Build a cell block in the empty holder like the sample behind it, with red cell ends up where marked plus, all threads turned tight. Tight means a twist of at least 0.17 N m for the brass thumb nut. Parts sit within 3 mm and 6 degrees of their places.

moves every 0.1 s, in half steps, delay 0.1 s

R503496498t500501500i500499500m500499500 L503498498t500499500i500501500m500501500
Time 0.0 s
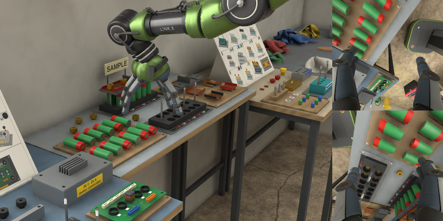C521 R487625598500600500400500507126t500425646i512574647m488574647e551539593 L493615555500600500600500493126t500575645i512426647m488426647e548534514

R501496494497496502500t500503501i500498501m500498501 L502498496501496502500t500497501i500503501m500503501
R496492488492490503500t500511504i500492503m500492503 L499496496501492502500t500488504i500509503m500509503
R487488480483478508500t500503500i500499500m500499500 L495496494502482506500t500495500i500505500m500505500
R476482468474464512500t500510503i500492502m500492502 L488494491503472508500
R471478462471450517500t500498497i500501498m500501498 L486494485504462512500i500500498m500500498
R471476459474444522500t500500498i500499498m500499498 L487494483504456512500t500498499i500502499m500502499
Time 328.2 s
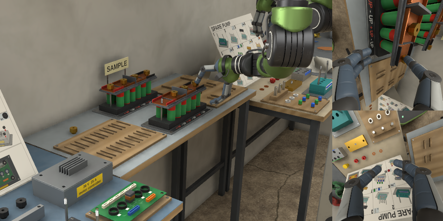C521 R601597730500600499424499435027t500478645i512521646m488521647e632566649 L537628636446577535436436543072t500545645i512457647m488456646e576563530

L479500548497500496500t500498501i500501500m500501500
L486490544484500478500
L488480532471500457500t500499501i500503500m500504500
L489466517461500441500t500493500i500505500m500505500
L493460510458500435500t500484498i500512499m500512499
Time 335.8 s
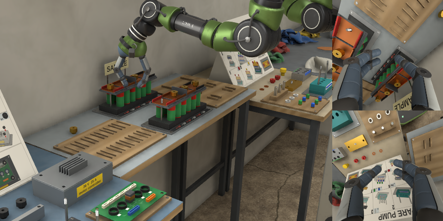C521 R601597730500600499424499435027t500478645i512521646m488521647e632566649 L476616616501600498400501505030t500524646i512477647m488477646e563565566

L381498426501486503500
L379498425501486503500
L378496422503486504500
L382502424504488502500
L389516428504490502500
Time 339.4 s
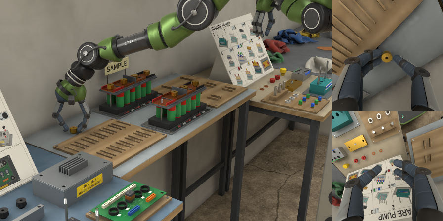C521 R601597730500600499424499435027t500478645i512521646m488521647e632566649 L431644589500600500401500489024t500520646i512480647m488480646e523548570

Lt500494500i500505500m500505500
Lt500494500i500505500
Lt500500499i500500499m500505500
Lt500496499i500503499m500501500
Lt500493497i500506498m500503499
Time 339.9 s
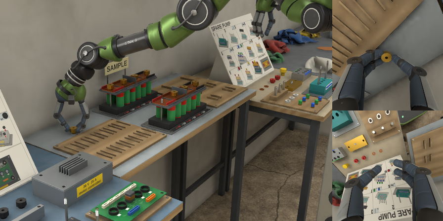C521 R601597730500600499424499435027t500478645i512521646m488521647e632566649 L431643589500600500401500489017t500517646i512482647m488484647e523548570

Lt500490496i500507498m500504498
L503496499t500493497m500504498
L503488499
L503474499t500494498
L501446498
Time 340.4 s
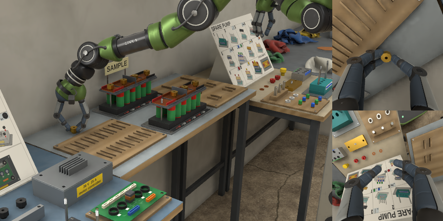C521 R601597730500600499424499435027t500478645i512521646m488521647e632566649 L431643589500600500401500489015t500515645i512482647m488484646e524549570

L503418499
L509392500m500505499
L520380504t500493498
L544390507500494500500i500508497m500506498
L569410514501488498500t500492497i500509497
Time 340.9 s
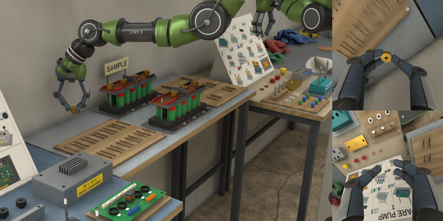C521 R601597730500600499424499435027t500478645i512521646m488521647e632566649 L433624589499600500401499489015t500515645i512482647m488484647e532554568

L598438520499478497500t500492497
L617458523499472497500
L627474524499466497500
L631480526499464497500
L631482526499462497500
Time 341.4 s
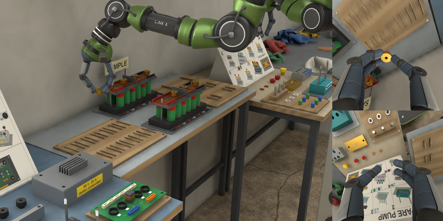C521 R601597730500600499424499435027t500478645i512521646m488521647e632566649 L454613593500600500404500472014t500515645i512483647m488485646e549561567

L631484526498464499500
L632484524500464500500
L632484524500464500500
L630484523500464500500
L624486522500466500500
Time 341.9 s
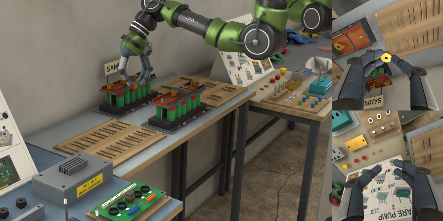C521 R601597730500600499424499435027t500478645i512521646m488521647e632566649 L481609599500600500415500448014t500515645i512483647m488485646e567565562

L603492518500472500500
L577498513500478500500
L545504508
L523506503
L509508500
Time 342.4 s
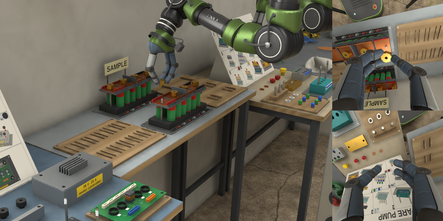C521 R601597730500600499424499435027t500478645i512521646m488521647e632566649 L499608602499600500425499434014t500515645i512483647m488485646e575566557

L503506499
hold
hold
L501500498
hold
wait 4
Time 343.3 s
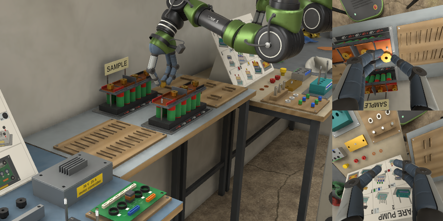C521 R601597730500600499424499435027t500478645i512521646m488521647e632566649 L499609603500600500425500434014t500515645i512483647m488485646e576566557

L501500498
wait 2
L499500497503500499500
L498502495505500496500
L498504495506498494500
L499508497
L501510498
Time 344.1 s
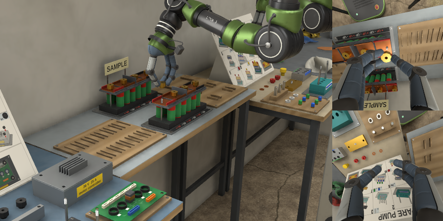C521 R601597730500600499424499435027t500478645i512521646m488521647e632566649 L499610602502600502425503434014t500515645i512483647m488485646e576566557

L501512498
L503512499
L503512499m500506497
L503512499
L501512498
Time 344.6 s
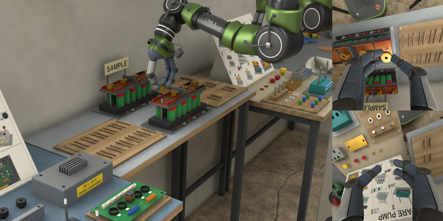C521 R601597730500600499424499435027t500478645i512521646m488521647e632566649 L499612602503600502425504433014t500515645i512483647m488485646e576566557

L501512498
L501512498
L501510498
L501510498
L501510498
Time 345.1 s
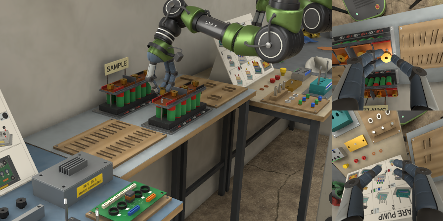C521 R601597730500600499424499435027t500478645i512521646m488521647e632566649 L499615602503600502425504434014t500515645i512483647m488485646e576566557

L503512499
L503512499
L503512499
L501512498
L501512498
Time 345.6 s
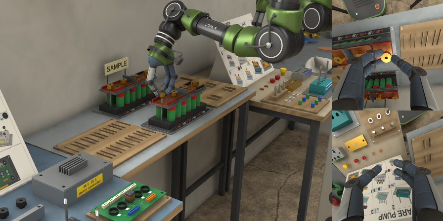C521 R601597730500600499424499435027t500478645i512521646m488521647e632566649 L499618602503600502425503434014t500515645i512483647m488485646e576566557

L501512498
L501512498
L501512498
L501512498
L501508498
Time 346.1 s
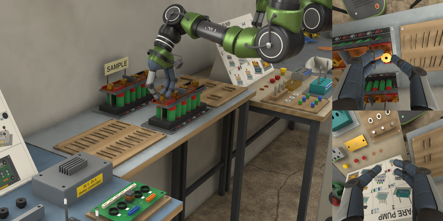C521 R601597730500600499424499435027t500478645i512521646m488521647e632566649 L499621602503600502425504434014t500515645i512483647m488485646e576566557

hold
hold
L501500498
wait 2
L501500498500540500500
L500500500500582500500
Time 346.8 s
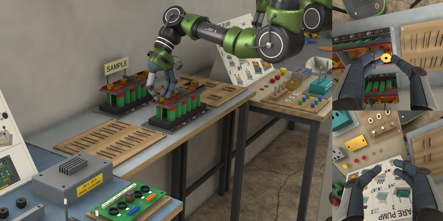C521 R601597730500600499424499435027t500478645i512521646m488521647e632566649 L499622602503600502425504434014t500515645i512483647m488485646e576566557

L502500501502612501500
L502500501502622501500
L504500502502624501500
L504500502501620503500t500495499i500506498m500504499
L505498498503586508500t500498500i500502500m500501500
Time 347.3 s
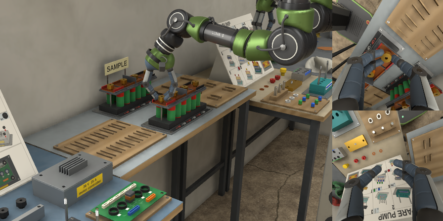C521 R601597730500600499424499435027t500478645i512521646m488521647e632566649 L499622603505600500400505508014t500515645i512484646m488485645e583566551

L507496495504548509500t500501500i500499500m500499500
L508496493503516506500t500502500i500497500m500497500
L508496493503498504500t500499499i500500499m500500499
L509494496502490501500t500499499i500498500m500499500
L509494496502486501500t500501499i500496500m500496500
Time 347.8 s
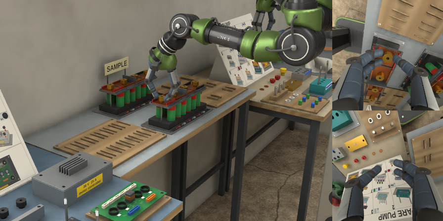C521 R601597730500600499424499435027t500478645i512521646m488521647e632566649 L500621603500600500406500535019t500519646i512482646m488484645e588565549

L511496497500482500500t500512499i500487501m500486501
L511498497500482500500t500505499i500496500m500495501
L513500498500480504500t500512499i500491500m500490501
L513502498503482508500t500504500i500497500m500496501
L514506503504484518500t500509500i500490500m500490500
